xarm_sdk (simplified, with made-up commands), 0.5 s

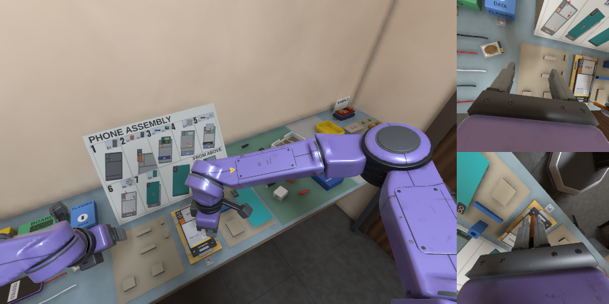R 439 -44 894, 0 0 -100, -94 35 0, 11. L 455 224 909, 49 -3 -87, 22 -96 15, 70. Base. Camera 131 -19 1450, 73 -17 -66, -22 -97 0
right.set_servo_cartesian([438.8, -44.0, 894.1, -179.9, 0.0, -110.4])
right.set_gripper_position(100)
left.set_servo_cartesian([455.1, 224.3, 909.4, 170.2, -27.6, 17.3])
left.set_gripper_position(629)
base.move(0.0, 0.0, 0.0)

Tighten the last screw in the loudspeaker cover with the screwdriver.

right.set_servo_cartesian([439.5, -44.1, 896.0, -180.0, 0.0, -93.7])
right.set_gripper_position(0)
left.set_servo_cartesian([455.7, 224.3, 909.1, 170.1, -27.4, 17.4])
